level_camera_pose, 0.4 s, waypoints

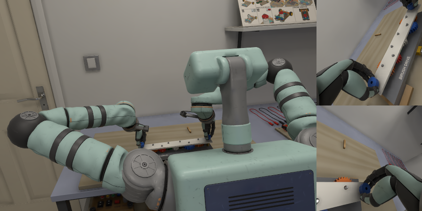R 187 457 802, 0 100 0, 59 1 81, 17, tips 11 24 104, 20 55 105, 5 54 105. L -99 457 764, -1 100 0, -24 0 -97, 17, tips 13 -25 104, 20 -56 105, 5 -54 105. Base. Camera 1382, -2 36 93, 100 6 0
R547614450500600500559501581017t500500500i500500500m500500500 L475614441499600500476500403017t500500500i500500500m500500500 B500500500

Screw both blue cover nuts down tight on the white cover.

R546614451500600500599500510003t503510497i500495499m500496498 L475614441500600500412499452003t501490497i499506499m500505498
